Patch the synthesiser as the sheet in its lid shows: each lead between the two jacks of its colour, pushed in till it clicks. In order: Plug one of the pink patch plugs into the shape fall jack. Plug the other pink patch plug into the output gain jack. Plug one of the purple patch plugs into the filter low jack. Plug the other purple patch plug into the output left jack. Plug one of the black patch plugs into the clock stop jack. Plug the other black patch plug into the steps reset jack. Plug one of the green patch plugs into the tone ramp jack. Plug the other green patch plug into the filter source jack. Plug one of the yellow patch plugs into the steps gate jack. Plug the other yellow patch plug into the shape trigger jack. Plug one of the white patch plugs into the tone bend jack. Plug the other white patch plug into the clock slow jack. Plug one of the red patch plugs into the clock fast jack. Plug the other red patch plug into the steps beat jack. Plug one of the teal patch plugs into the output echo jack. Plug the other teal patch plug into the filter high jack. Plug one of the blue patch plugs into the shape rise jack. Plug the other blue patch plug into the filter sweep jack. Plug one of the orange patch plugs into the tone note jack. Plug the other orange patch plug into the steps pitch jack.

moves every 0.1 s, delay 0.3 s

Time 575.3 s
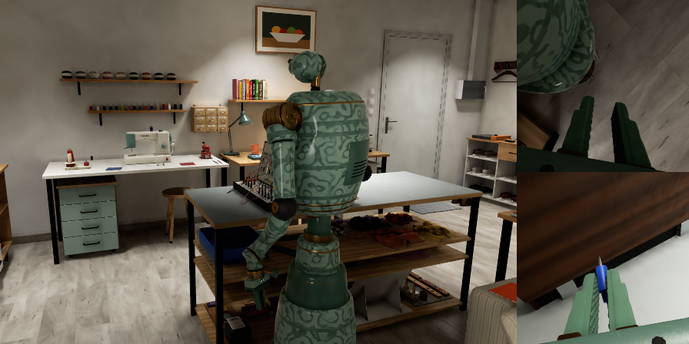C512 R574608803403523503503501600010e623602730 L510720619516598488440500420020e530607595

R484444539504512515500e470498523
R489441537504511514500e473495523
R494440535504511513500e476493524
R499439533504511511500e479490525
R503438531504511510500e481487526
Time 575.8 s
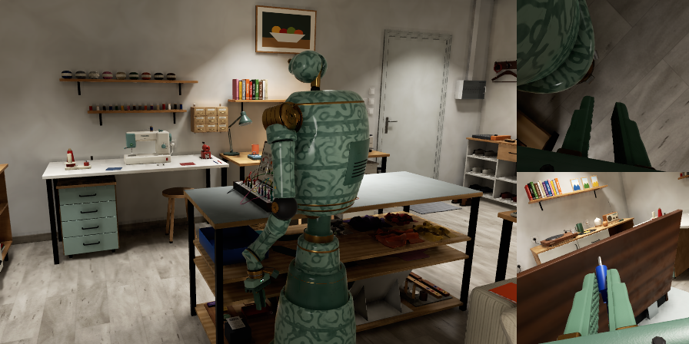C512 R562579825403492523523500597010e607601743 L510720619516598488440500420020e529607595

R506437529504511509500e484484526
R509437528504511508500e487482527
R512437527504511508500e490479528
R514438525504510507500e493476528
R515438524504510506500e495473528
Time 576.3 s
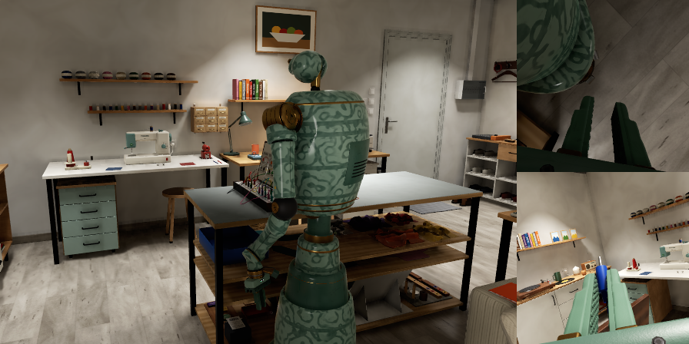C512 R562545841413472539541500591010e598593758 L510720619516598488440500420020e529607595

R517437523504510506500e497470528
R519438522503509505500e500467527
R520439521503509504500e502464526
R522438520504509504500e504461524
R523438519504509504500e506459522
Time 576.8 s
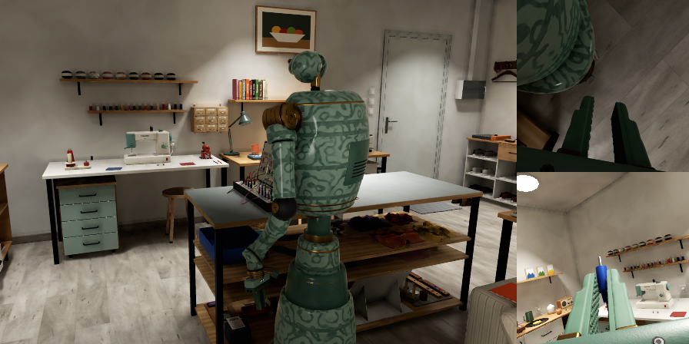C512 R570510855425458551556500583010e596577774 L510720619516598488440500420020e530607595

R523439518503509504500e508457519
R524440517503509503500e509454516
R525439517503509503500e509449514
R525441516503509502500e509448510
R524449513502508502500
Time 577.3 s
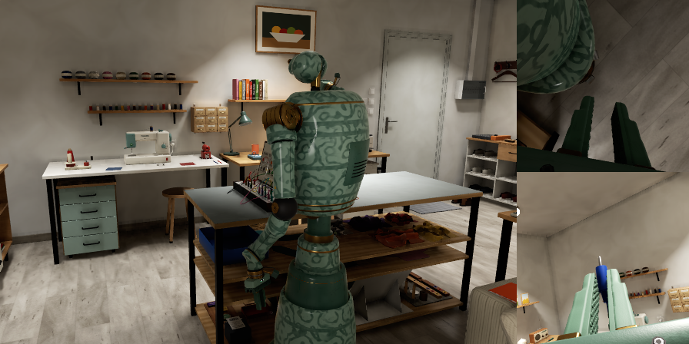C512 R582477865437449558568500574010e600553786 L510720619516598488440500420020e529607595

R520459510501506502500
R511476506501504501500
hold
R500500501
hold
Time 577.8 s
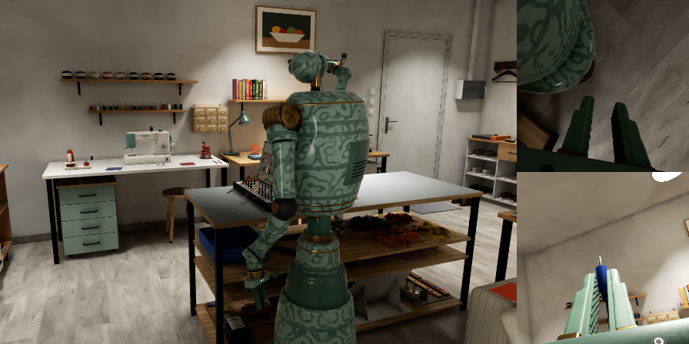C512 R594450872446444563576501565010e604530789 L510720619516598488440500420020e530607595

hold
hold
hold
hold
B500500505
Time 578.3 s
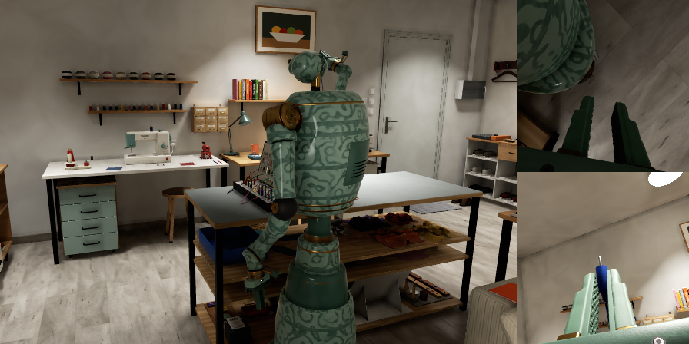C512 R594449873447444564577501564010e604530789 L510720619516598488440500420020e530607594

B500500513
B500500523
B500500532
B500500541
B500500549
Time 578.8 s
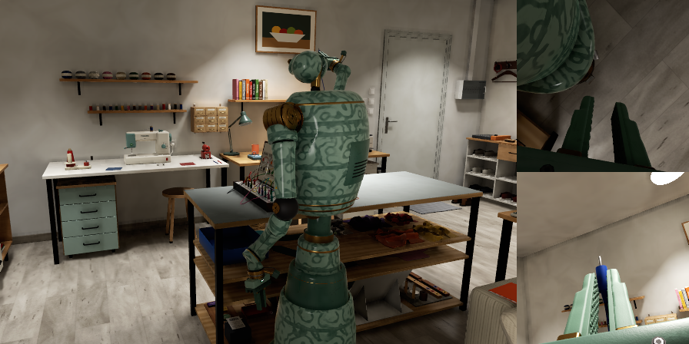C512 R589450873445444562575500566010e599530790 L512720617516598489443500418020e532607593

B500500556
B500501563
B500501568
B500500573
B500500576
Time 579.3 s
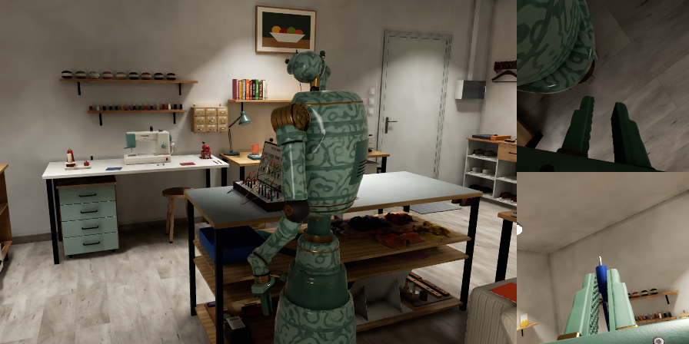C512 R549450873435444551562500579010e572530793 L519720607518598492458500409020e545607587

B500500579
B500500580
B500500580
B500500578
B500500576
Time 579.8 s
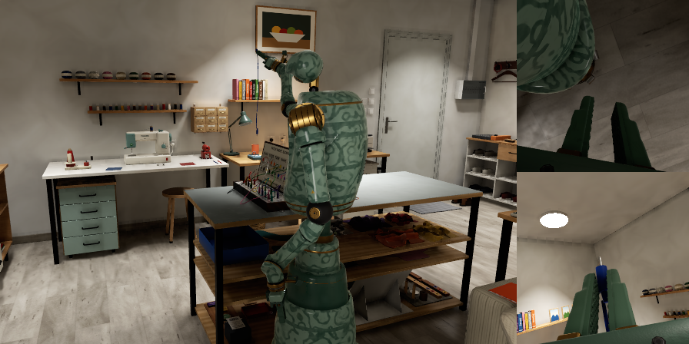C512 R488450858423444531537500593010e532530788 L535720595519598497486500401020e566607583

B500501573
B500501569
B500500563
B500500557
B500500549
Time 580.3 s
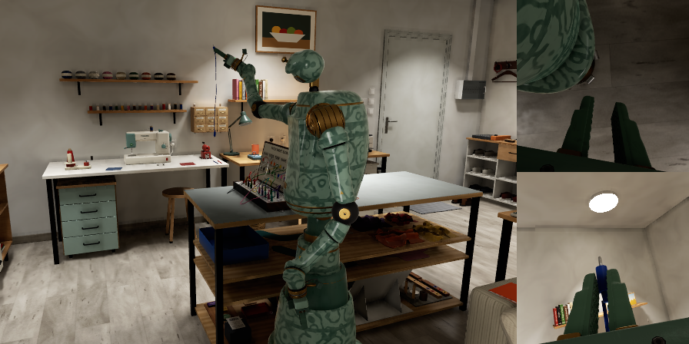C512 R432450826417444507508500600010e496530772 L554720588519598503515500401020e587607584

B500500541
B500500533
B500500524
B500500514
hold
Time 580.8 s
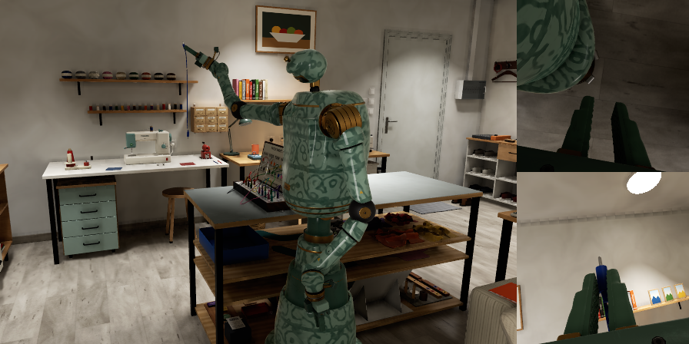C512 R402450796418444491489500599010e476530757 L567720586519598507534500406020e599607589

hold
hold
hold
hold
hold
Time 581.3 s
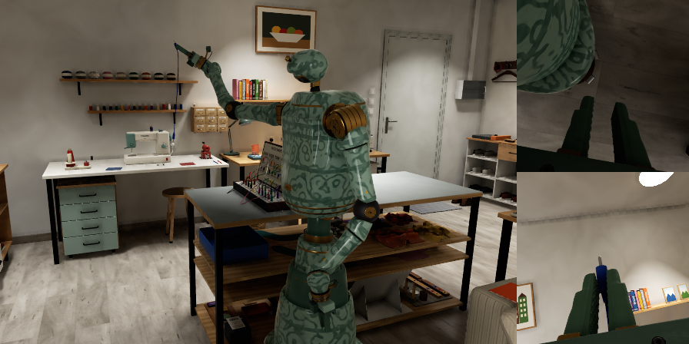C512 R397450790418444488485500599010e474530754 L570720586518598507537500407020e601607590

hold
hold
hold
hold
hold
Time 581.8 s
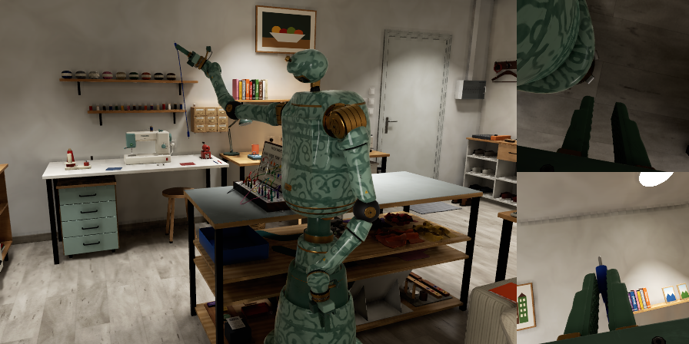C512 R397450790418444488485500599010e474530755 L570720586518598507537500407020e601607590

R510511505500498500500
R521525512500496500500
R531536518500494500500
R536542520500493500500
R538546521501493500500e513531506
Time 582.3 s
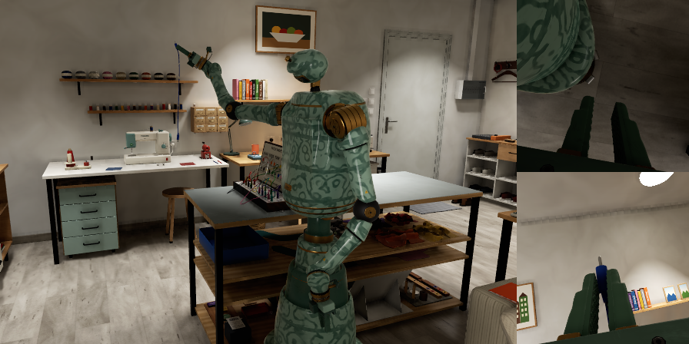C512 R400453792418444487484501599010e476536757 L570720586518598507537500407020e601607590

R538548521501493500500e511526504
R537549521500493500500
R536550521500495499500
R535551521501497499500
R533552520501498498500
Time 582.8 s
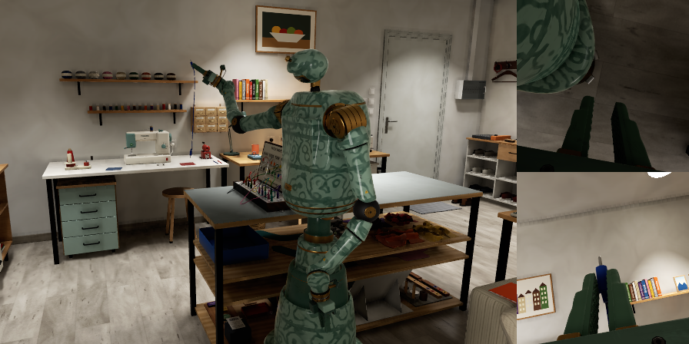C512 R420477803420444477472500596010e483552760 L570720586518598507537500407020e601607590

R528556519501502497500e513521500
R523558518501507496500e509524494
R510557515501515493500e501528483
R499552512501523492500e491529470
R494533509501528495500e481521462
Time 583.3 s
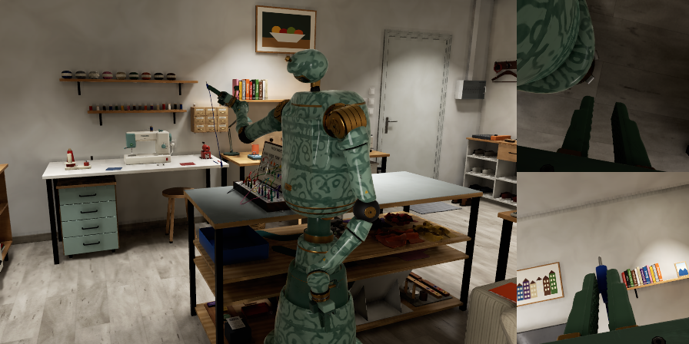C512 R437507814419447476472500596010e490565761 L570720586518598507537500407020e600607590

R494513508501529498500e474510460
R493501510500528497500e473500464
R491499513498527494500e476494469
R489513515495524487500e482494474
R487530516492520481500e487496478
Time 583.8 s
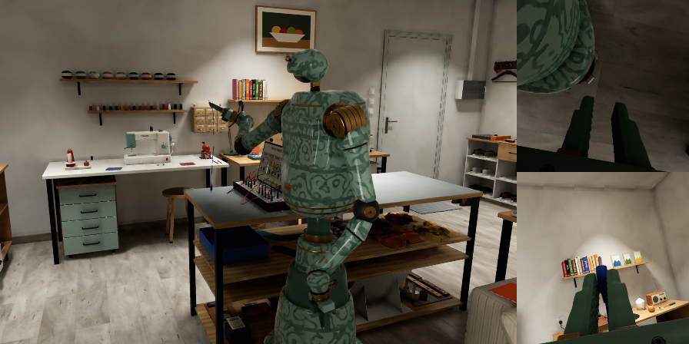C512 R436525821412455516518500598010e480574742 L570720586518598507537500407020e601607590

R486541516488517478500e489496482
R488546514486514477500e490494486
R496546509484509476500
R504545503482505476500
R513543499482500475500
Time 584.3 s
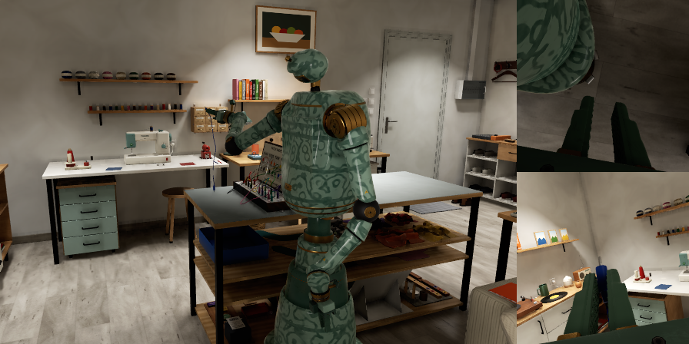C512 R429539829417487554554500584010e473571731 L570720586518598507537500407020e601607590

R518540495482496475500
R522538491483493475500
R526536489484491475500
R528534487485490475500
R530532486486489475500
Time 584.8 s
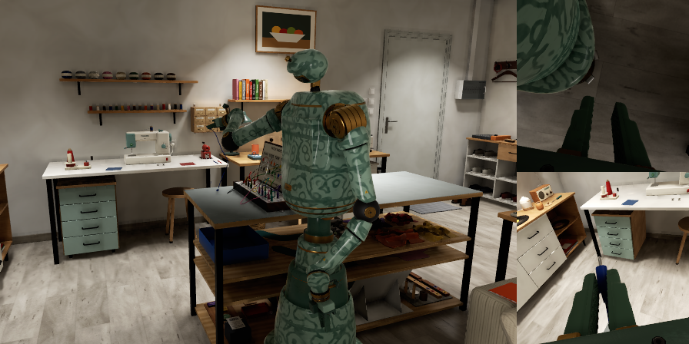C512 R434562829424541551556500583010e470563734 L570720586518598507537500407020e601607590

R531531484487487475500
R533530484489486475500
R534528483491486474500
R534527482492485474500
R535527482493485474500
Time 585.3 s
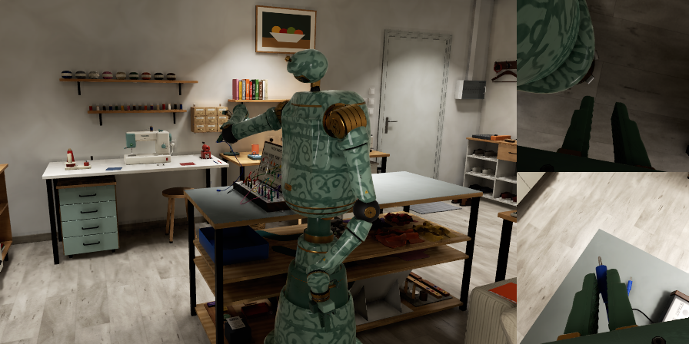C512 R450581821447582521537500593010e471557741 L570720586518598507537500407020e601607589

R535528482495485474500e502512495
R535529481497484474500
R534529480498484474500
R535530481500484474500
R535532482501484474500
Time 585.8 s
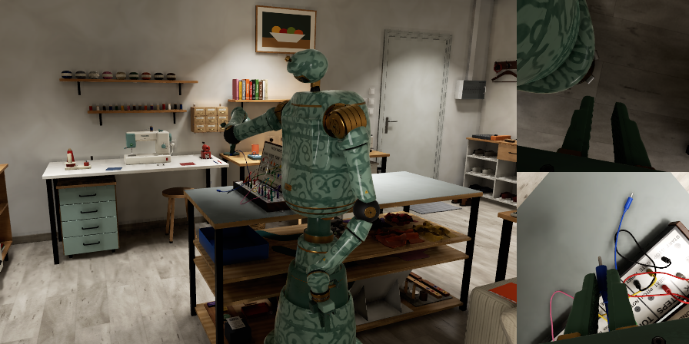C512 R469596812489599501509500600010e473563740 L570720586518598507537500407020e601607590

R535533481503485474500
R535535481505485474500
R534539481506485475500e547550471
R532541483506486478500e551544474
R523536488504490485500e540529482
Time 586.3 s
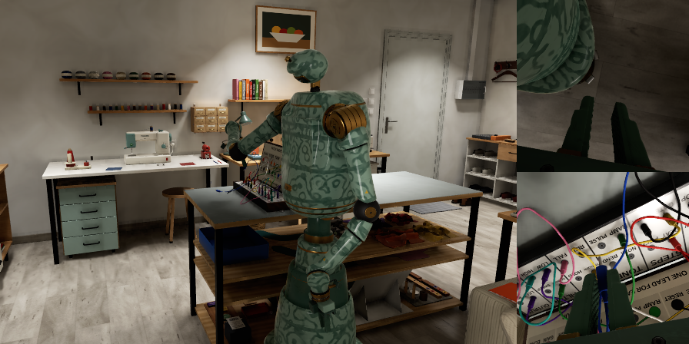C512 R488614802537592509479499598010e485587727 L570720586518598507537500407020e601607590

R512527494502495492500
R505514498501498497500
R501505499
hold
hold
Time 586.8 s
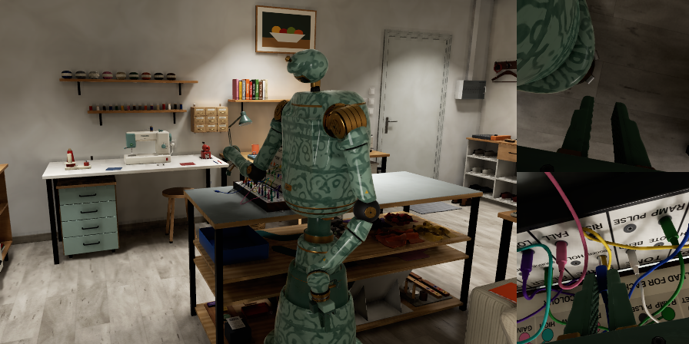C512 R501632795560576525461501592010e504601719 L570720586518598507537500407020e601607590

R500499500
hold
R501499500
R503499499
R504502499
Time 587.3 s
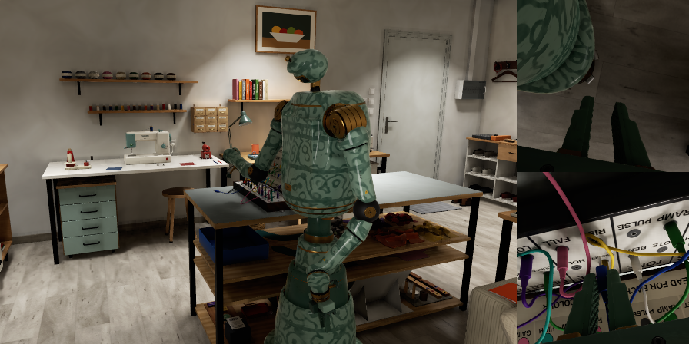C512 R501632795560576525461500592010e504601719 L570720586518598507537500407020e601607590

R503506499
R501508500
R500509500
R497507500
R493503499
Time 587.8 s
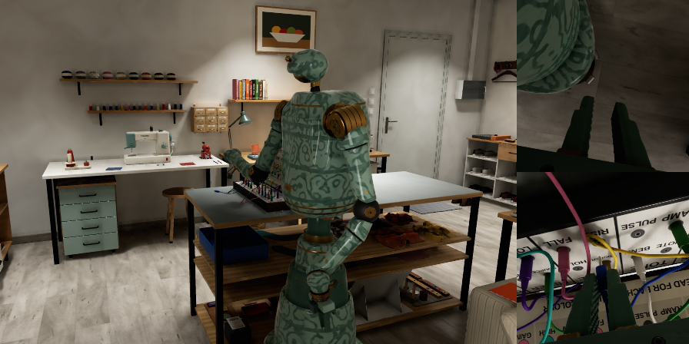C512 R502634795560576525461500592010e505602719 L570720586518598507537500407020e601607590

R490500499
R488499500
R488500500
R489500499
hold
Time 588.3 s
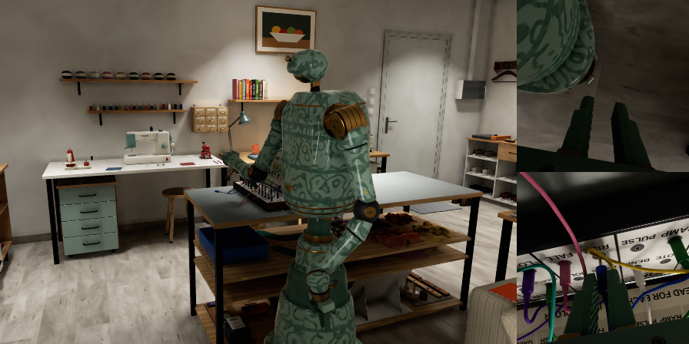C512 R498636795560576525461500592010e503601719 L570720586518598507537500407020e601607590

R502499500
R508499501
R510499501
R509498500
R508495500
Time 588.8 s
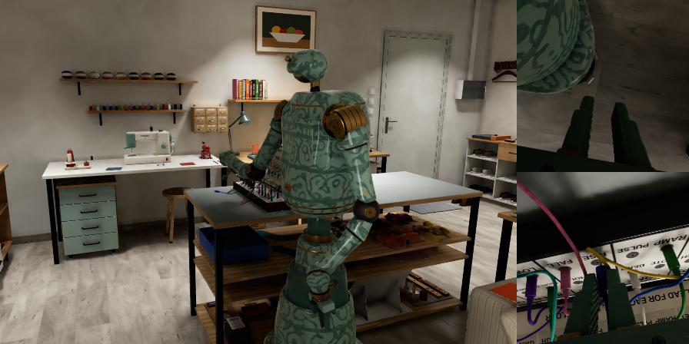C512 R497636795560576525461500592010e502600719 L570720586518598507537500407020e601607590

R506495500e505502501
hold
hold
hold
R500500500
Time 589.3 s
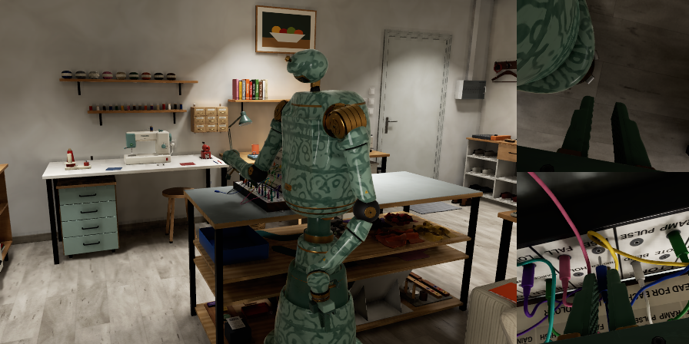C512 R500635795560576525461500592010e504601719 L570720586518598507537500407020e601607589

R501502501
R501503501
R501503500
R500503500
R500504500
R500504500
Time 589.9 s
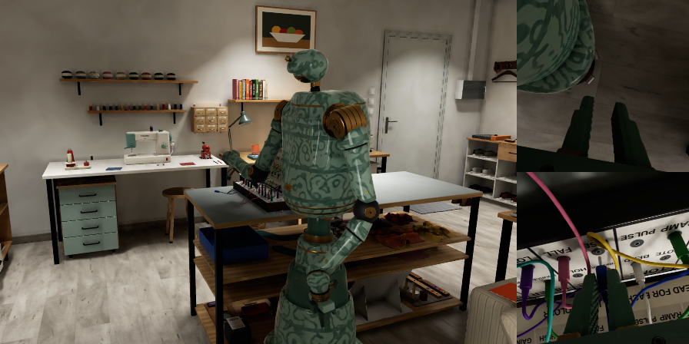C512 R500636795560576525461500592010e505602719 L570720586518598507537500407020e601607590

R501505500
R500505500
R500506500
R500507500
R500507500
